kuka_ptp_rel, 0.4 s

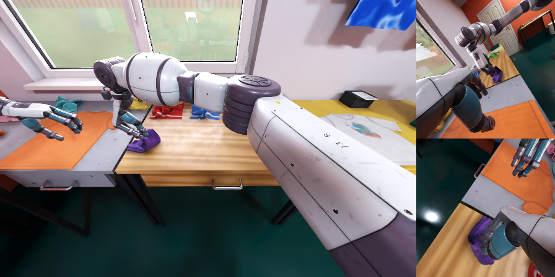R joints 125 -10 -86 61 88 -89 -16, 725 288 828, -4 -54 -84, 6 84 -54, 0, tips 21 44 154, 30 64 155, 6 62 154. L joints 101 75 -61 68 139 -85 -85, 708 586 852, 9 -32 -94, -26 91 -34, 60, tips 21 -18 153, 29 -98 155, 5 -98 155. Torso joints 265. Base. Head 0 42. Camera 266 0 1220, 74 0 -67, 0 -100 0

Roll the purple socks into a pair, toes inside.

R: PTP_REL {A1 -0.62, A2 -3.11, A3 -0.82, A4 -4.09, A5 0.36, A6 0.88, A7 -9.52}
L: GRIP(60.5)
